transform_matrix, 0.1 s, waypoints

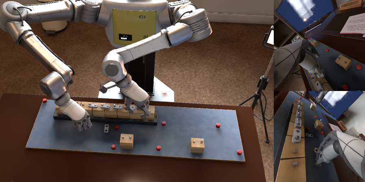R 650 -178 41, 2 4 -100, 53 85 5, 5, tips 17 34 122, 19 64 123, 7 47 74, -11 44 66. L 640 50 136, 0 0 -100, -38 -93 0, 17, tips 16 -27 122, 18 -74 124, 7 -47 80, -11 -43 71. Base. Camera 1442 102 1116, -69 -5 -72, -7 100 1
right matrix: -0.847 0.532 0.023 0.650 0.532 0.846 0.043 -0.178 0.003 0.049 -0.999 0.041; gripper: 0.005; thumb: 0.017 0.034 0.122; index: 0.019 0.064 0.123; middle: 0.007 0.047 0.074; ring: -0.011 0.044 0.066
left matrix: 0.926 -0.377 -0.003 0.640 -0.377 -0.926 0.002 0.050 -0.004 -0.001 -1.000 0.136; gripper: 0.017; thumb: 0.016 -0.027 0.122; index: 0.018 -0.074 0.124; middle: 0.007 -0.047 0.080; ring: -0.011 -0.043 0.071
base: 0.000 0.000 0.000

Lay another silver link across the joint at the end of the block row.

right matrix: -0.669 0.742 0.034 0.625 0.743 0.669 0.027 -0.200 -0.003 0.044 -0.999 0.085; gripper: 0.000; thumb: 0.017 0.040 0.120; index: 0.020 0.058 0.121; middle: 0.007 0.047 0.071; ring: -0.011 0.045 0.063
left thumb: 0.015 -0.026 0.122; middle: 0.007 -0.047 0.079
